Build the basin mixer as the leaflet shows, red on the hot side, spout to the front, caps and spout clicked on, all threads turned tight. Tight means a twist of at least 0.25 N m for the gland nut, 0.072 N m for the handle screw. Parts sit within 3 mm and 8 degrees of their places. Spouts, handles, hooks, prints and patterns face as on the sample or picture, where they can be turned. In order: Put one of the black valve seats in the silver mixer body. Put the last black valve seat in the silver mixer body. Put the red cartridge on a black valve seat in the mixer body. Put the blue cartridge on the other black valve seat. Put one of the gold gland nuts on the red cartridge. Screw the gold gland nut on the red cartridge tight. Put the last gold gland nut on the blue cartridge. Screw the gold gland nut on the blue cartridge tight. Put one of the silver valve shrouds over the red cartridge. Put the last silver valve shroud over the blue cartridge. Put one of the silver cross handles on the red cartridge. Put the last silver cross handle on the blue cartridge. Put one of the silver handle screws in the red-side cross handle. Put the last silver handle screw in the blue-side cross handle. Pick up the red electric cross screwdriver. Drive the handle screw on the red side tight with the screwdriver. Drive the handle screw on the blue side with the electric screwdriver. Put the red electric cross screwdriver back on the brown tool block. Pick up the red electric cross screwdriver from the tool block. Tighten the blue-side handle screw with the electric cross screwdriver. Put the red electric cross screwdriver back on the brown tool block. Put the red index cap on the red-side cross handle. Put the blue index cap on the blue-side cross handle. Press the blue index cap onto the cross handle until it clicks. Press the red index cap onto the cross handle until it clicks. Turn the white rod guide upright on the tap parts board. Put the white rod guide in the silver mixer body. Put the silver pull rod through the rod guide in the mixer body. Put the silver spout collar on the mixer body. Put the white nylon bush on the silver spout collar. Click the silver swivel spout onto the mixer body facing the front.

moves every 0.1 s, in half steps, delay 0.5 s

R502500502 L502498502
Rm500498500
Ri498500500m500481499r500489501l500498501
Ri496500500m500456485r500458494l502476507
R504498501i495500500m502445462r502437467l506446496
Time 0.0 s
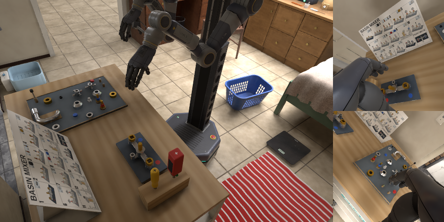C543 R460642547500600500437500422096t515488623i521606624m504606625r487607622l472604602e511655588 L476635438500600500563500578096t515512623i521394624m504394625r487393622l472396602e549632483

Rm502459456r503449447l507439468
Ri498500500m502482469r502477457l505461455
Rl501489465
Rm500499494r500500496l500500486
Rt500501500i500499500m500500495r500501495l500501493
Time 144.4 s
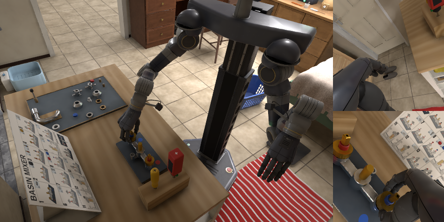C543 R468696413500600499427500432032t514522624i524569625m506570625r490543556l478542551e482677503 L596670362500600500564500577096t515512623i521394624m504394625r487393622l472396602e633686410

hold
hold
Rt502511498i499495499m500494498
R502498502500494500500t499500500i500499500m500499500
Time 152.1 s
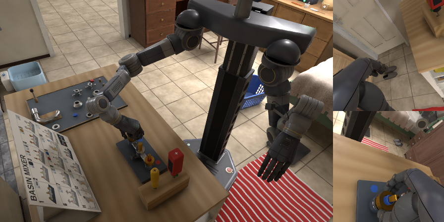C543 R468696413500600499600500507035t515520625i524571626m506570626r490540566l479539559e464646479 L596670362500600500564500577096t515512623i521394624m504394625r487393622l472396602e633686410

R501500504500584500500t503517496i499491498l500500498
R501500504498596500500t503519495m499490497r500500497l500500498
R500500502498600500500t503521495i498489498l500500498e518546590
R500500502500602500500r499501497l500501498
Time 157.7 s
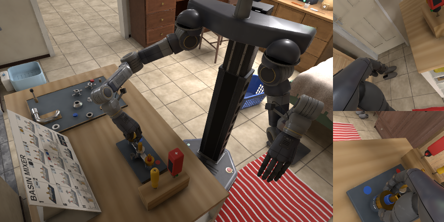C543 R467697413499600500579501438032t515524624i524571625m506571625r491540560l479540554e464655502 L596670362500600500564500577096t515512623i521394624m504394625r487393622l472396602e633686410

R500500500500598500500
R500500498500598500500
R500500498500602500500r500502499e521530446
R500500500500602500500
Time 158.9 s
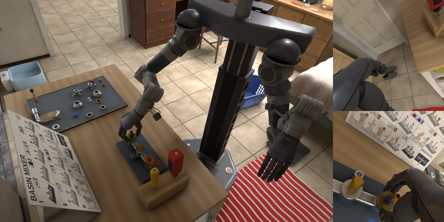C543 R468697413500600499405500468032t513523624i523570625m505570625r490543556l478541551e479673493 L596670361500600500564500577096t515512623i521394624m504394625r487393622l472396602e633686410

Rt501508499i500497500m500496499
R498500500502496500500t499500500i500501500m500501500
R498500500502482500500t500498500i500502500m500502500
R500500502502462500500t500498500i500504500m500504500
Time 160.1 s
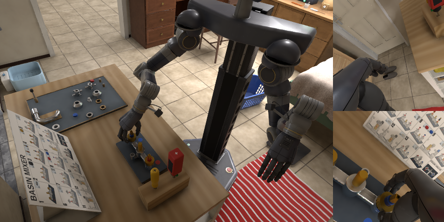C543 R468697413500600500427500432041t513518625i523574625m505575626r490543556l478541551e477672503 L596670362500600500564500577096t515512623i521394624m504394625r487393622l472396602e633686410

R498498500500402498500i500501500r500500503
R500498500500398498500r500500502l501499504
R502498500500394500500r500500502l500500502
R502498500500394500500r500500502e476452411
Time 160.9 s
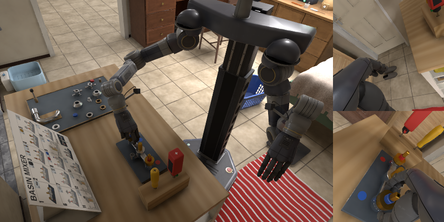C543 R467697413500600500564500423042t515518625i524575625m506575626r490540563l479539559e466657507 L596670362500600500564500577096t515512623i521394624m504394625r487393622l472396602e633686410

R500500502500484500500t500506500i500495500m500494500
Rt500501500i500499500m500499500
Rt501508498i500496499m500496498r500500499
Rt501517496i499492498m500493497r500500497l500500497
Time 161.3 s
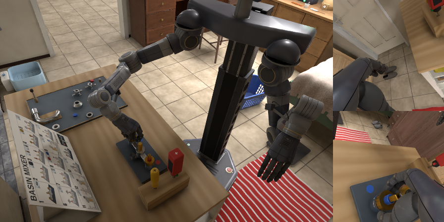C543 R467697413500600499597500477042t515518625i524575625m506575626r490540566l479539559e462648490 L596670361500600500564500577096t515512623i521394624m504394625r487393622l472396602e633686410

R500500502500510500500t501520495i499491498m500491497l501500497
R501498504500530500500t501515497i499493499m500493498r500500497
R501498504500554500500r500500497l501501498e497518552
R500500502500580500500r500500497l501500498
R500500502500596500500t503515496i499492498m499492497r500500497l500500498
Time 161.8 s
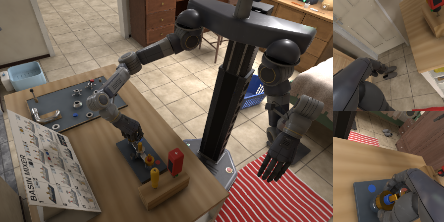C543 R468697413500600499599500488035t515522625i524572626m506571626r490540566l479539559e463647485 L596670362500600500564500577096t515512623i521394624m504394625r487393622l472396602e633686410

R500500502500604500500t503518495i499491498m499491497r500500497l500500498e518538590
R502500502500606500500t503515496i499492498m500492498l500500498
R502500502500602500500r500501498l500501498e536546558
R502498502498600498500t502518496i499491498m500491498r500501498l500501498
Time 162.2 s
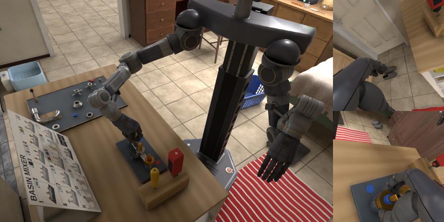C543 R467697413500600500591500459033t514523624i524571625m507571625r490540562l479540556e463651496 L596670361500600500564500577096t515512623i521394624m504394625r487393622l472396602e633686410

R502498500500600500500t503521495i499490498m499490497
R502500500500600500500r499501499l500501499
R502500500500602500500t503521494
R502500500500606500500t504522494m500491497r499501499
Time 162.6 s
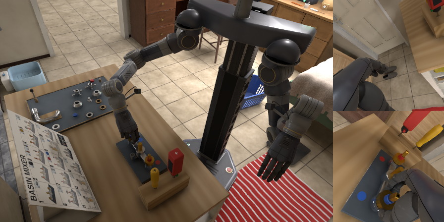C543 R467697413499600500537501407033t515523624i524571625m506571625r490540559l479540553e468660512 L596670362500600500564500577096t515512623i521394624m504394625r487393622l472396602e633686410

R500500500500610500500
R498500500500606500500
R498500500502588502500t509522494i498492498r500502499e506504417
R498498500502566502500
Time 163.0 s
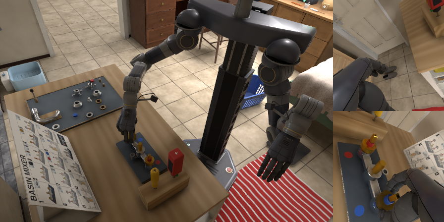C543 R468697413500600500465500406032t513523624i524570625m506570625r490541557l478541551e475669512 L596670362500600500564500577096t515512623i521394624m504394625r487393622l472396602e633686410

R500498500502538500500t513522495
hold
R500498500502504500500t516522494i498492498
hold
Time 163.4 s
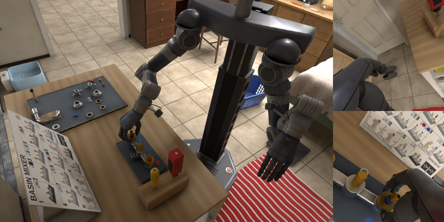C543 R468697413500600498410499457031t509523624i525569625m506570625r490542556l478542551e480674496 L596670362500600500564500577096t515512623i521394624m504394625r487393622l472396602e633686410

R502500498t512517497i498494499m500494498
Rt504506499i499498499m500498499
R502500498502498500500t499499500i500501500m500501500
R502500498502486500500t500498500i500502500m500503500
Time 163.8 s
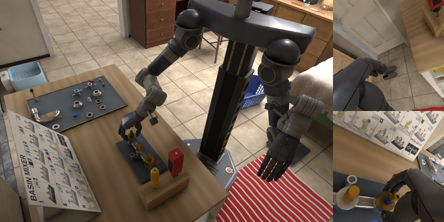C543 R467697413500600499402500479030t508524624i524569625m506569625r490543556l478542551e480674492 L596670362500600500564500577096t515512623i521394624m504394625r487393622l472396602e633686410

R502500498502470500500t501497500i500503500m500504500
R502500502502452500500t501497500i500504500m500505500e491496543
R501500504502436500500t505497500r500498504l500499502
R499500504500428500500t506498500i500502500l501498505
R501500504500428500500t505500500r500498507l500499504e486486558
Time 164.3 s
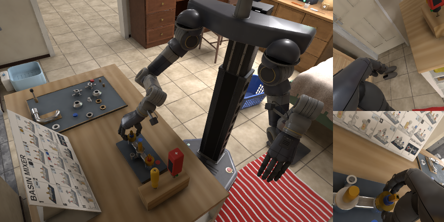C543 R467697413500600499403499475034t507521624i524570625m506570625r490543556l478542551e480674492 L596670362500600500564500577096t515512623i521394624m504394625r487393622l472396602e633686410

R500498502500440500500t503501500r500500504
R500498502500454500500t502504500i500497500m500496500r500499506l500499505
R500500502500470500500t502505500i500496500l501499504
R500500502500482500500i500496500m500496500
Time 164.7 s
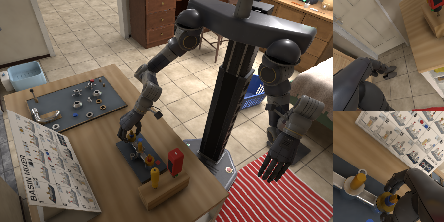C543 R468697412500600500419500441042t510518624i524574625m506575625r490542558l478541552e479673500 L596670361500600500564500577096t515512623i521394624m504394625r487393622l472396602e633686410

Rt500499500i500496500m500496500
Ri500496500m500496500
Ri500501500m500496500
R500498502500502500500t500506499i499498499m500498499
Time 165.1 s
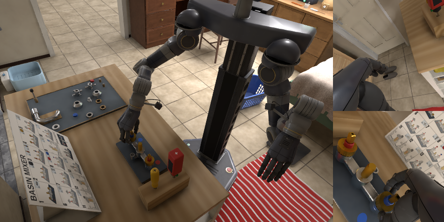C543 R468697413499600500451500413037t515520624i524572625m506572625r490540565l478539559e476670511 L596670362500600500564500577096t515512623i521394624m504394625r487393622l472396602e633686410

R503498503500516500500t502520496i498491498m500492497r500500497l500500498
R503500503498530500500t502526494i498488498m500489496l501500497
R502498502498540500500i499488497m500489496r500500497e507510478
R500498502500544500500t505526493i499487497m499487495r500500497l501501497
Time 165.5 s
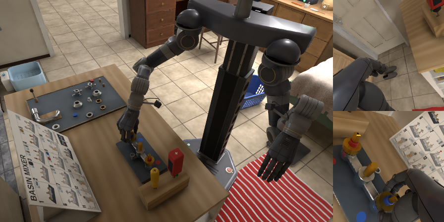C543 R467697413500600500454500411036t515519624i524570625m506569625r490540566l479539559e476670511 L596670361500600500564500577096t515512623i521394624m504394625r487393622l472396602e633686410

R500500502500544500500t508529491i498485496m499485494r500500497
R500498502500540500500t511532489i497485495m499483493r500500497l500500498
R500498502500526500500r500500497l500500498
Rt514532489l500500498
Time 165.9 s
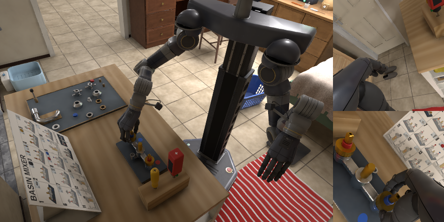C543 R468697413500600499438499421031t511523624i524569625m507569625r490540563l479539557e477672508 L596670362500600500564500577096t515512623i521394624m504394625r487393622l472396602e633686410

Rt515532489i497486496r500501497l500501498
hold
Rt512525493i498489497m499487495
Rt504509499i499496499m500495499r500500501
